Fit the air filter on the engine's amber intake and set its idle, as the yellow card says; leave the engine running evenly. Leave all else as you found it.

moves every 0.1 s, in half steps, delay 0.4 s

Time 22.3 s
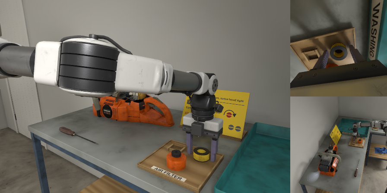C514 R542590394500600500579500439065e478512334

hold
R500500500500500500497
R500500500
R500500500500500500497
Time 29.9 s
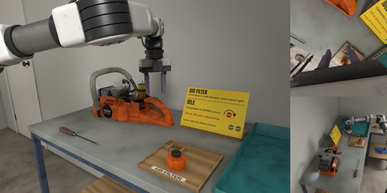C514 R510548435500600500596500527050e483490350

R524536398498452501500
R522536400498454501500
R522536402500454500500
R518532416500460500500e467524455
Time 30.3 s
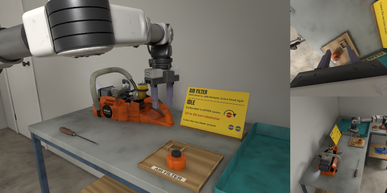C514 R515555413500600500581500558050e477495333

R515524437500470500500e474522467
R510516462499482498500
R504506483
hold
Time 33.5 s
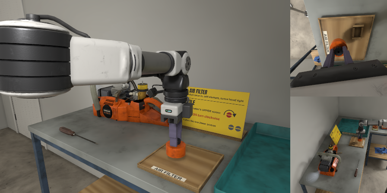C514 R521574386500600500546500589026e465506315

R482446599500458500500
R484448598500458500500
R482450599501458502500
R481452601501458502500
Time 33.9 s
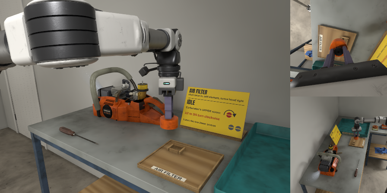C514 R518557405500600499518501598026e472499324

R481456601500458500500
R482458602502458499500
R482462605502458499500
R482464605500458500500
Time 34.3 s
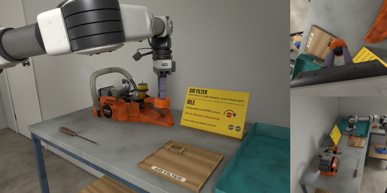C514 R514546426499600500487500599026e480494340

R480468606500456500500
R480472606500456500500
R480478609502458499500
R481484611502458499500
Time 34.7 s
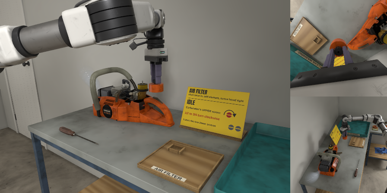C514 R510538445500600500461500592026e485490359

R481490611502458499500
R479496610500458500500
R479500608500458500500
R481502603502460499500
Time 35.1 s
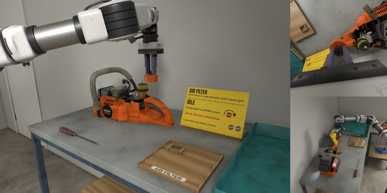C514 R505532471499600500431500573026e485488381

R486504583502468499500
R491504557502478499500
R498502528502490499500
R499500508
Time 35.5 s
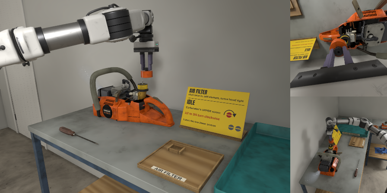C514 R501531494499600499412499548026e480488405

hold
R500500500500500500500
hold
hold
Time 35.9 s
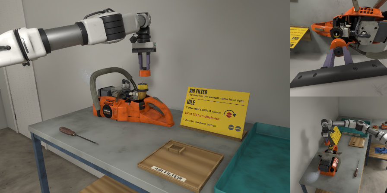C514 R499531505500600500407500536026e473488419

hold
R492506478
R485514460
R485528455500500500500
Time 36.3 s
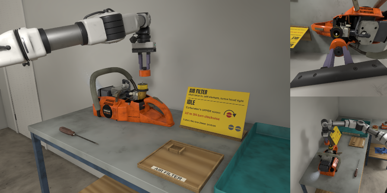C514 R499531505500600500407500536026e473488419

R486542465
R492546481
R498538494
R500520500
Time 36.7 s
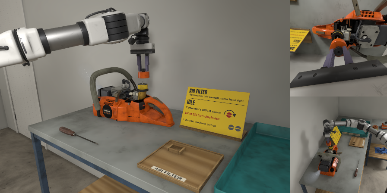C514 R498533501500600500407500536026e477489413

hold
hold
R500508500
R500516500
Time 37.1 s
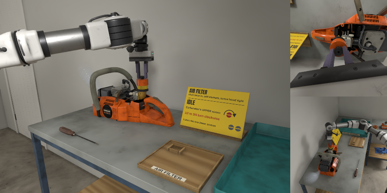C514 R496542496500600500407500536026e480493407

R500520500
R500518500500508500500
R500510500500546500500
R500506500500588500500
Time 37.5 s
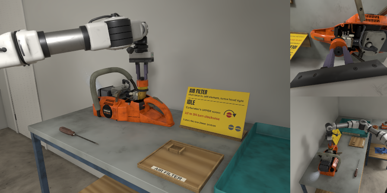C514 R496543496500600500407500536026e480493407

R500506500500610500500
R500506500499614498500
R500506500499616498500
R500506500502616499500
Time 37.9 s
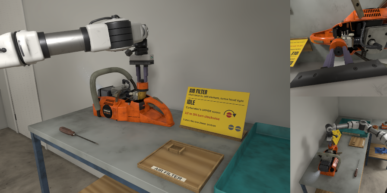C514 R496545496500600500416500555026e480495407

R502506499500616500500
R502506499500616500500
R500506500500616500500
R500506500500614500500
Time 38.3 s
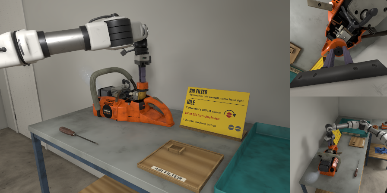C514 R496545496500600500483500599026e480494407

R500504500499614498500
R500504500500616500500
R500504500500616500500
R499504498500616497500e502502499
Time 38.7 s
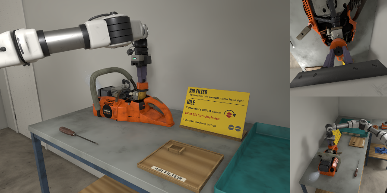C514 R496545496500600500562500579026e480492407

R499504498499616498500
R499504498500616500500
R499504498500616500500
R499504498500616500500
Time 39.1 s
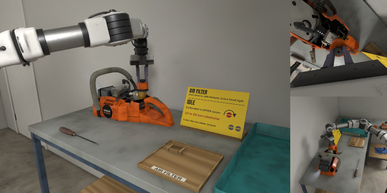C514 R496546496500600500600500508026e480491407

R499504498500616500500
R500504500500616500500
R500504500500614500500
R500504500500614500500
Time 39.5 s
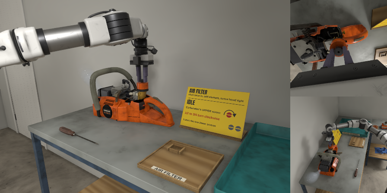C514 R496546496500600500573500432026e480490406

R500502500500616500500
R500502500499616498500
R500502500499616498500
R500502500500614500500
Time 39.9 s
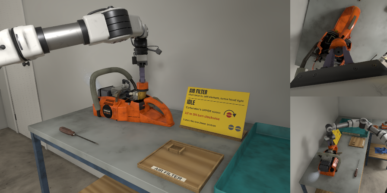C514 R496546496500600500499500400026e480488407

R500502500502614499500
R500502500499606498500
R500502500500568500500
R500502500500526500500
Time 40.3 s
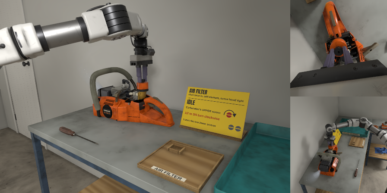C514 R496546496500600500425500434026e479486407

hold
hold
R500502500500500500512
hold
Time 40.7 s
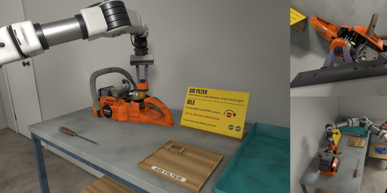C514 R496546496500600500401500487026e478483407

hold
hold
hold
hold
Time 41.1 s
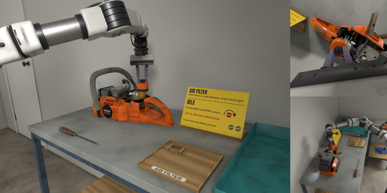C514 R496546496500600500401500490026e478483407

R500498500502492499500
R500496500500454500500
R502494499500412500500
R502496499500390500500
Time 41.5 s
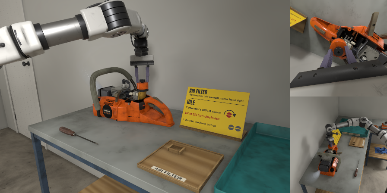C514 R496546496500600500401500489038e478484407

R502500499500386500500
R500500500500384500500
R500500500500384500500
R499500498499386498500
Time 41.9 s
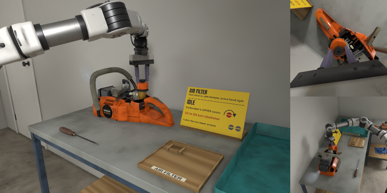C514 R496545496500600500414500449038e479484407

R500500500500386500500
R500500500500386500500
R502500499498386501500
R500500500500386500500
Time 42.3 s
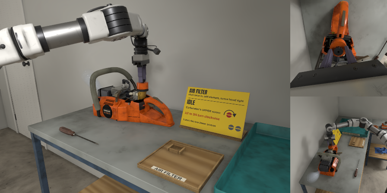C514 R496545496500600500480500402038e479487406

R500500500500386500500
R500502500500386500500
R500500500500384500500
R500500500500384500500
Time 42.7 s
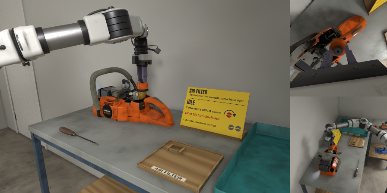C514 R496545496500600500559500419038e480488406

R500500500498386501500
R500500500498386501500
R500500500500386500500
R500500500500386500500
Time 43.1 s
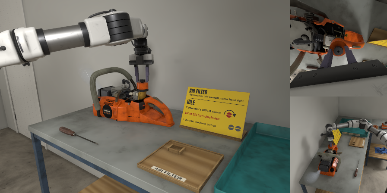C514 R496545496500600500599500490038e480490406

R500500500500386500500
R501500502500386500500
R500500500500386500500
R500500500498384501500
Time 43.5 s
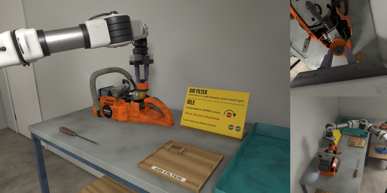C514 R496545496500600500575500567038e480492406

R500500500498384501500
R500500500500386500500
R500500500500386500500
R500500500500386500500
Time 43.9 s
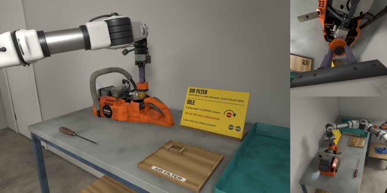C514 R496545496500600500512500599038e481493406

R500500500500394500480
R500500500500432500500
R500500500500474500500
hold
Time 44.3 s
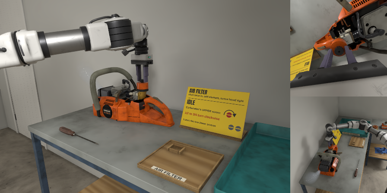C514 R496545496500600500426500568038e481494406

R500500500499500498500
hold
R502500499500500500492
hold
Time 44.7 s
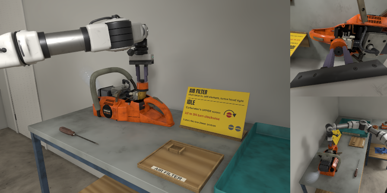C514 R496545496500600500406500533027e481495406

hold
R500500500500546500500
R500500500500592500500
R501500502500614500500
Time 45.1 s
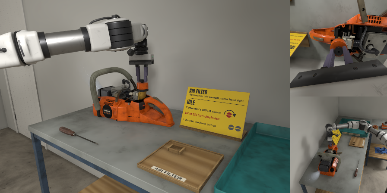C514 R496545496500600500406500533026e481495406

R503500500500614500500
R502500499500614497500
R502500499500614497500
R502500499500616500500e500502497
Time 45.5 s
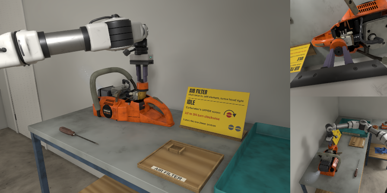C514 R496545496500600500427500569026e481494406

R502500499500616500500
R503500497499614498500
R503500497499614498500
R503500497500614497500
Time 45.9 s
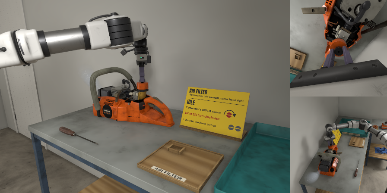C514 R496545496500600500502500600026e480493407

R503500497500616497500
R502500496499616498500
R502500496499614498500
R502500496499614498500
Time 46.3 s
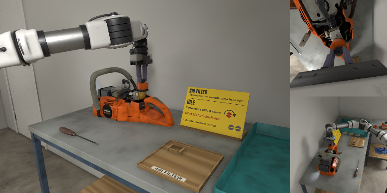C514 R496545496500600500575500566026e480493407

R502500496499614498500
R500500497499616498500
R500500497499616498500
R500500497499614498500
